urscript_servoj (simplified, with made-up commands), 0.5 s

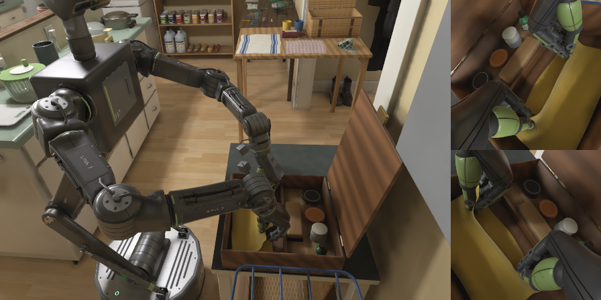R joints 71 41 -79 72 85 -64 0, 560 -219 54, -33 -1 -94, 81 50 -29, 0, tips 13 44 123, 21 49 125, 4 54 126, -13 48 122, -28 49 109. L joints 71 5 -80 64 64 -69 40, 538 -71 54, -34 -2 -94, -88 37 31, 0, tips 14 -41 126, 21 -51 126, 5 -52 127, -13 -48 121, -27 -49 109. Torso joints 424. Base. Camera 588 -779 761, -17 78 -60, 98 18 -5
right: servoj([1.2376, 0.7085, -1.3755, 1.2497, 1.4922, -1.1136, 0.0055])
right: rq_move(255)
right: set_thumb([0.013, 0.044, 0.123])
right: set_index([0.021, 0.049, 0.125])
right: set_middle([0.004, 0.054, 0.126])
right: set_ring([-0.013, 0.048, 0.122])
right: set_little([-0.028, 0.049, 0.109])
left: servoj([1.2387, 0.0808, -1.3964, 1.1150, 1.1130, -1.2034, 0.7012])
left: rq_move(255)
left: set_thumb([0.014, -0.041, 0.126])
left: set_index([0.021, -0.051, 0.126])
left: set_middle([0.005, -0.052, 0.127])
left: set_ring([-0.013, -0.048, 0.121])
left: set_little([-0.027, -0.049, 0.109])
set_torso([0.424])
set_base([0.000, 0.000, 0.0000])

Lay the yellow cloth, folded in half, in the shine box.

right: servoj([1.2372, 0.7047, -1.3759, 1.2426, 1.4896, -1.1130, 0.0024])
right: rq_move(175)
right: set_thumb([0.015, 0.024, 0.124])
right: set_index([0.021, 0.070, 0.126])
right: set_middle([0.004, 0.069, 0.125])
right: set_ring([-0.012, 0.068, 0.122])
right: set_little([-0.028, 0.068, 0.110])
left: servoj([1.2368, 0.0778, -1.3953, 1.1049, 1.1140, -1.1994, 0.6946])
left: rq_move(174)
left: set_thumb([0.016, -0.024, 0.124])
left: set_index([0.021, -0.069, 0.125])
left: set_middle([0.004, -0.068, 0.125])
left: set_ring([-0.012, -0.069, 0.121])
left: set_little([-0.028, -0.071, 0.109])
set_base([0.000, 0.000, 0.0001])
